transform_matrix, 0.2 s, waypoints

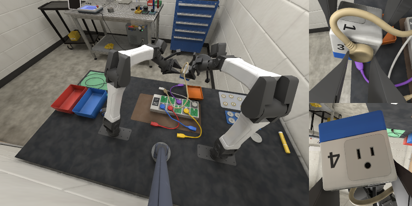R 495 -77 181, 29 84 -46, -93 13 -34, 71. L 486 -29 189, 14 -77 -62, -92 12 -36, 33. Camera -91 15 633, 54 12 -83, 21 -98 0
right matrix: 0.222 -0.932 0.286 0.495 -0.525 0.133 0.840 -0.077 -0.822 -0.337 -0.460 0.181; gripper: 0.071
left matrix: -0.358 -0.923 0.141 0.486 -0.624 0.124 -0.772 -0.029 0.695 -0.364 -0.620 0.189; gripper: 0.033

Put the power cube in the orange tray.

right matrix: 0.265 -0.921 0.284 0.499 -0.487 0.127 0.864 -0.075 -0.832 -0.368 -0.415 0.190; gripper: 0.063
left matrix: -0.370 -0.917 0.153 0.490 -0.611 0.116 -0.783 -0.026 0.700 -0.383 -0.603 0.198; gripper: 0.023
